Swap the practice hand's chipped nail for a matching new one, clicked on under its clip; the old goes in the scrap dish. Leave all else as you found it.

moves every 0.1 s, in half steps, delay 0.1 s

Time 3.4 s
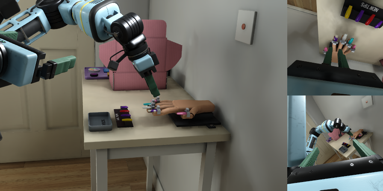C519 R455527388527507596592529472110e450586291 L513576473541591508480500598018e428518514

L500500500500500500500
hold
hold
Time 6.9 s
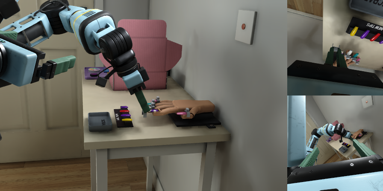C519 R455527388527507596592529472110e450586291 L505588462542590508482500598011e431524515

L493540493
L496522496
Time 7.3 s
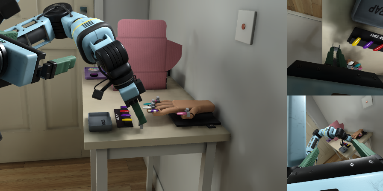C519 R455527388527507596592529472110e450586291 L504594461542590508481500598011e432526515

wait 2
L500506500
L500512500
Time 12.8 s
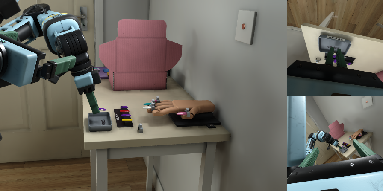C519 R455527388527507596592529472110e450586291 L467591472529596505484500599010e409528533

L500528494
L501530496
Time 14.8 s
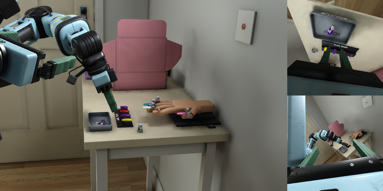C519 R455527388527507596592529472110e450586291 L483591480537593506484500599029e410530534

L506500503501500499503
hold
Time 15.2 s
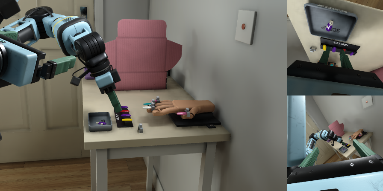C519 R455527388527507596592529472110e450586291 L484592481539592506484500599032e410530534

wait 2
L500510500500500500497
L500520500
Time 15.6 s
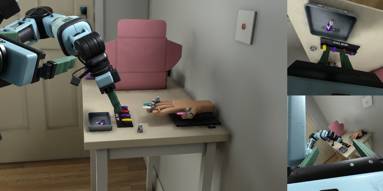C519 R455527388527507596592529472110e450586291 L484592481539592506484500599031e411530534

L501524499500500500497
L504524498
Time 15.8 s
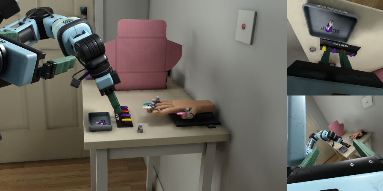C519 R455527388527507596592529472110e450586291 L484594481539592506484500599026e411531534

L504524498500500500497
L504520501
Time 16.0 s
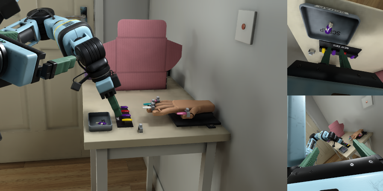C519 R455527388527507596592529472110e450586291 L484597480539592506484500599023e412532533

L503512503500500500497
hold
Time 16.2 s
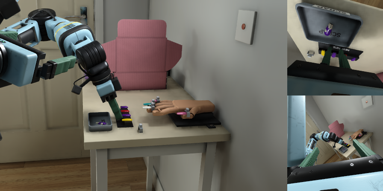C519 R455527388527507596592529472110e450586291 L485599481539592507484500599020e413532533

L500500500500500500497
hold
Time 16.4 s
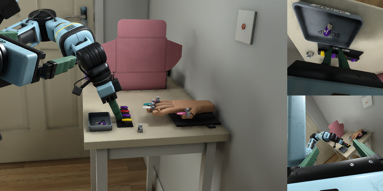C519 R455527388527507596592529472110e450586291 L485599481539592506484500599017e413532533

L500500500500500500497
hold
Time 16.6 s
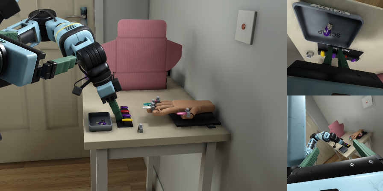C519 R455527388527507596592529472110e450586291 L485599481539592507484500599014e413532533

L500500500500500500497
hold
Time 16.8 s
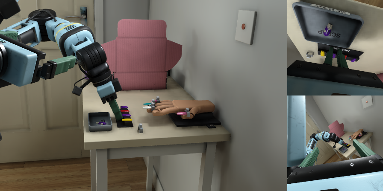C519 R455527388527507596592529472110e450586291 L485599481539592507484500599011e413532533

L500500500500500500497
hold
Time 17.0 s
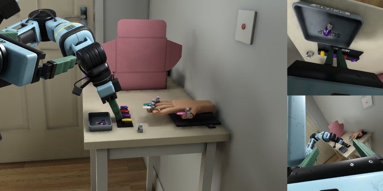C519 R455527388527507596592529472110e450586291 L485599481539592507484500599009e413532533

hold
hold
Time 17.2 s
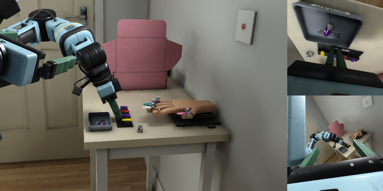C519 R455527388527507596592529472110e450586291 L485599481539592507484500599009e413532533

hold
L500482500
L504464498499500501500e497496500
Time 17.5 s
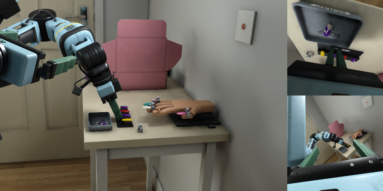C519 R455527388527507596592529472110e450586291 L485598481539592506484500599009e412532533

L522456488499498504500e516484485
L541456475499498510500e537468466
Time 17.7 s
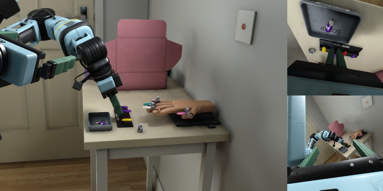C519 R455527388527507596592529472110e450586291 L487593480537593506484500599009e414531532

L559452465499498513500e557466446
L569454460499498513500
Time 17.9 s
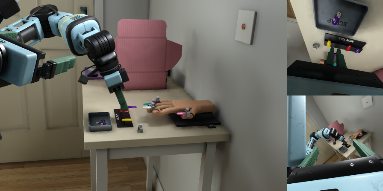C519 R455527388527507596592529472110e450586291 L493588476533594506483500599009e420527526

L559468465499498510500
L543482474499500507500
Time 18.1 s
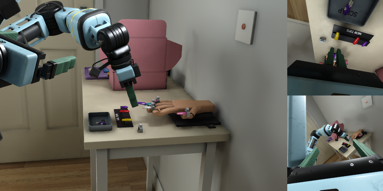C519 R455527388527507596592529472110e450586291 L500584472529596506482499598009e426524520

L522494488499500504500
hold
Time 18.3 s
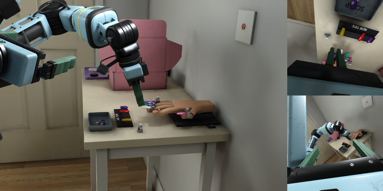C519 R455527388527507596592529472110e450586291 L503583470527596505482499598009e429524517

hold
hold
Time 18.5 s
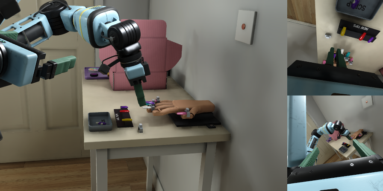C519 R455527388527507596592529472110e450586291 L503583470527596505482499598009e429524517

hold
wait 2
L504508501499502499500
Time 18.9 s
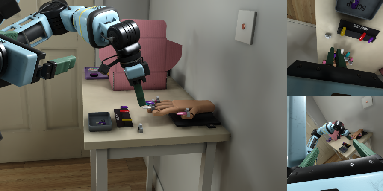C519 R455527388527507596592529472110e450586291 L503583470527596505482500598009e429524517

L509516502499506499500
L510520504500508500500
